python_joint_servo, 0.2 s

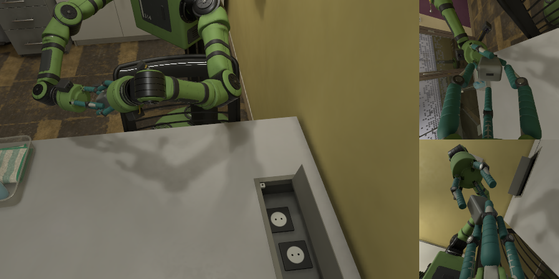R joints 90 -4 -130 41 -132 -76 -80, 514 188 985, -32 94 14, 71 33 -62, 35. L joints 60 46 -23 81 108 -100 84, 523 219 1013, 8 -80 -59, -74 35 -57, 62. Torso joints 622. Camera 812 835 1578, -48 -42 -77, -63 77 -3
right.servo_j([1.566, -0.077, -2.269, 0.723, -2.302, -1.325, -1.404])
right.gripper.move(0.035)
left.servo_j([1.053, 0.808, -0.401, 1.414, 1.887, -1.740, 1.464])
left.gripper.move(0.062)
torso.move(0.622)

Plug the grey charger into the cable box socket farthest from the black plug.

right.servo_j([1.557, -0.086, -2.267, 0.700, -2.304, -1.339, -1.405])
right.gripper.move(0.025)
left.servo_j([1.059, 0.803, -0.405, 1.406, 1.889, -1.748, 1.462])
